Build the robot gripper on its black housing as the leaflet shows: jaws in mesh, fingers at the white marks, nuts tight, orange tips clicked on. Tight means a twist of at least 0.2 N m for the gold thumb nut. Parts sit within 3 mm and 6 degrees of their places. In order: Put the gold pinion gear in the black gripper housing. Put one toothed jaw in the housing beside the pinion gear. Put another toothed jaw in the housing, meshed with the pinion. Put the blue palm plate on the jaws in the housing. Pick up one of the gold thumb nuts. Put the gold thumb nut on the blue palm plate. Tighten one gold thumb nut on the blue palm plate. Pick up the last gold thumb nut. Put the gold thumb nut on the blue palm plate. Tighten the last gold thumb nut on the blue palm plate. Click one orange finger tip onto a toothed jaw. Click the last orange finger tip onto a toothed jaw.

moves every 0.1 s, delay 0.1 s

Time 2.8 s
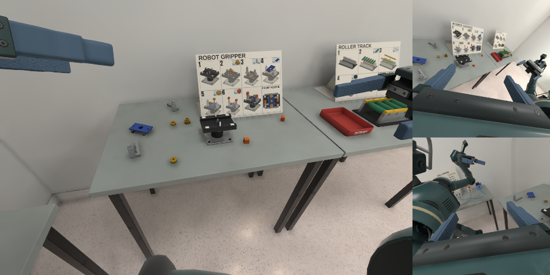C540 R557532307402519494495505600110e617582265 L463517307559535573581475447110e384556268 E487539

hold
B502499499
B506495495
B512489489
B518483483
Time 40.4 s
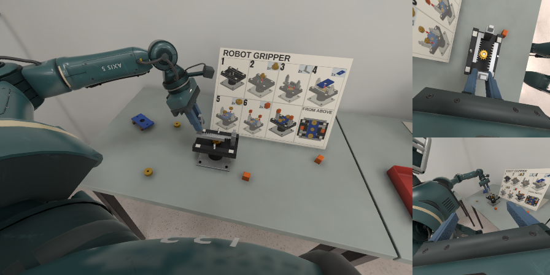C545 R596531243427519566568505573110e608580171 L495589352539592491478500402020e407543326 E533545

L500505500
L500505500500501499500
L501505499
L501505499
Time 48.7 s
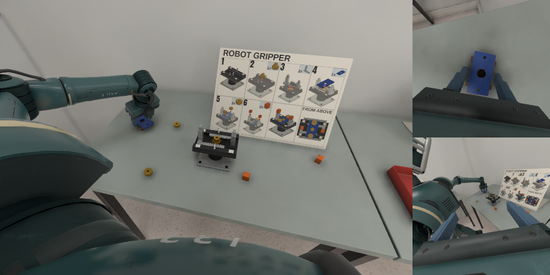C545 R596531243427519566568505573110e608581171 L434616392468591528567500574060e404547323 E533545

hold
hold
L500500500500500500479
hold
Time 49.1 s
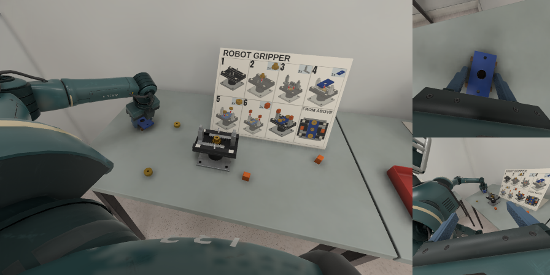C545 R596531243427519566568505573110e608580171 L434618392468591528567500574060e405548323 E533545

hold
hold
hold
hold
L500489490
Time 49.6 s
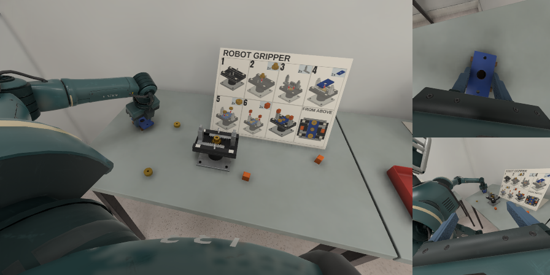C545 R596531243427519566568505573110e608580171 L434618392468591528567500574047e405548323 E533545

L502479480500502500500
L517473477500508500500
L535474477500515500500
L545474477500518500500
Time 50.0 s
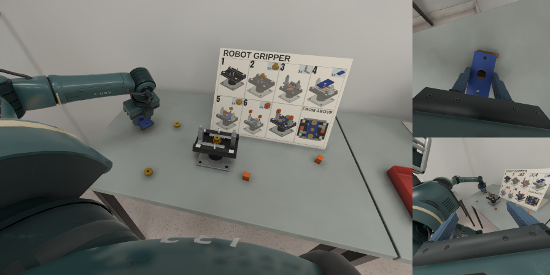C545 R596531243427519566568505573110e608581171 L439609385471591531573500569047e401545320 E533545

L546474477500519500500e504495505
L546475477499519500500
L547474477499519499500
L547475477499518499500
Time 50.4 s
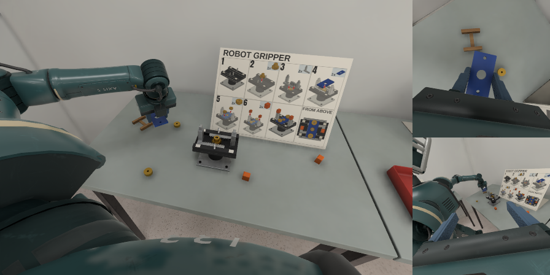C545 R596531243427519566568505573110e608580171 L459599374480591538589500546047e402543322 E533545

L547474477500518500500
L547474477500519500500
L547475477500519500500
L547475476500519500500e526495518
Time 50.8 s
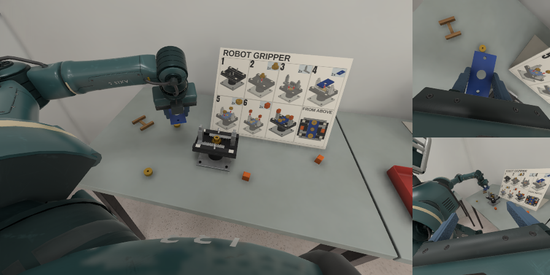C545 R596531243427519566568505573110e608580171 L478588365492591541598500520047e409544327 E533545

L547475476500519500500
L547474476500519500500
L545480476499518500500
L537500480500515499500
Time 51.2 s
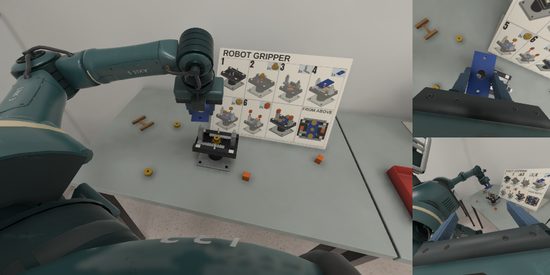C545 R596531243427519566568505573110e608581171 L496578356501591542600501495047e422542335 E533545

L527523485500511499500
L515537492500506500500
L505538497
L500530500
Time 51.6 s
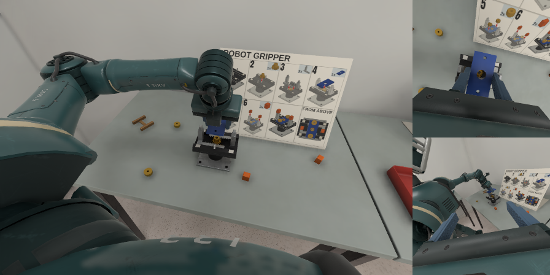C545 R596531243427519566568505573110e608581171 L508587349509591541598501479047e431545338 E533545

L499520500
L500510500
hold
hold
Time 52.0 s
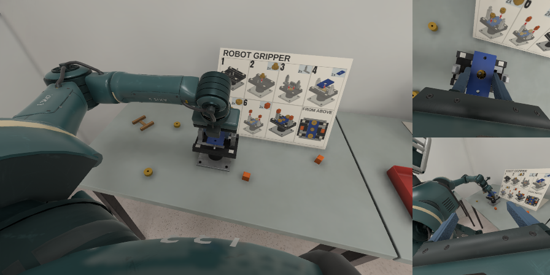C545 R596531243427519566568505573110e608581171 L508594349509591541598500479047e430549338 E533545

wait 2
L499501500
L499503501
L499504501500501500500
L499505501
L499505501e498497500
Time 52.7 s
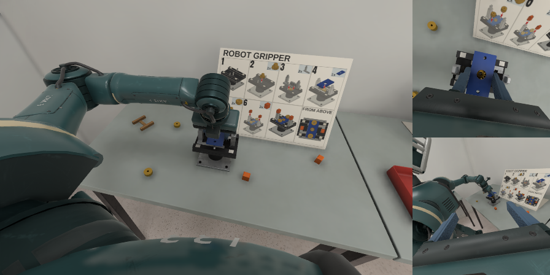C545 R596531243427519566568505573110e608581171 L508595350509591541598500478047e429550337 E533545

L500505500e499499500
L500504500e499500500
L500505500
L500505500
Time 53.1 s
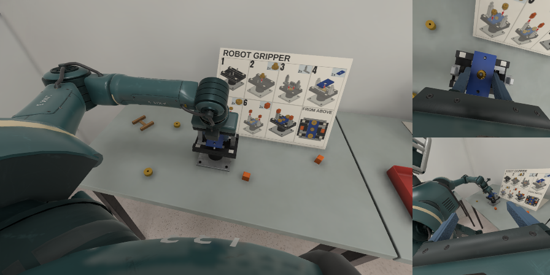C545 R596531243427519566568505573110e608580171 L507598350509591541598500478047e429550337 E533545

L500505500
L500505500
L500505500
L500505500
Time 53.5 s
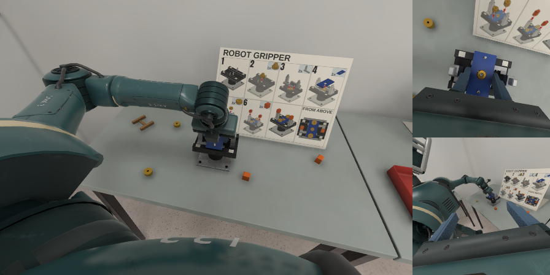C545 R596530243427519566568505573110e608580171 L507599350509591541598500478047e429550337 E533545

L500505499
L500504499
hold
L500502500
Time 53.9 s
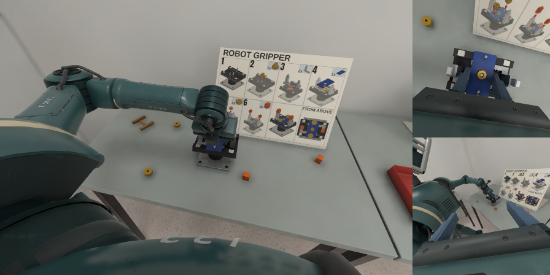C545 R596530243427519566568505573110e608580171 L507601350509590542598500478047e429551337 E533545

hold
hold
L500500500
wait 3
L500500500500500500510
L500500500500500500506
hold
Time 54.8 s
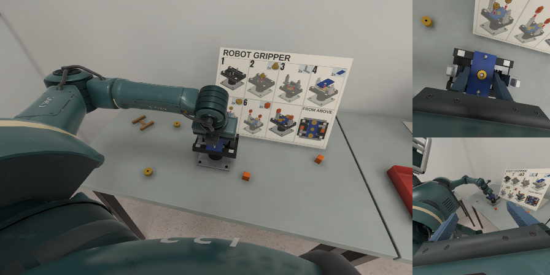C545 R596530243427519566568505573110e608580171 L507601350509591542598500478053e429551337 E533545

hold
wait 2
L500487500
L500472500
L500458500
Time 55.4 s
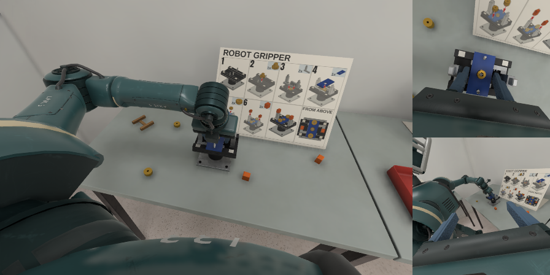C545 R596530243427519566568505573110e608580171 L508599350509591541598500478053e429550337 E533545

L497452500499499500500
L485461496496497500500
L471477491493495500497
L461502488491493500500
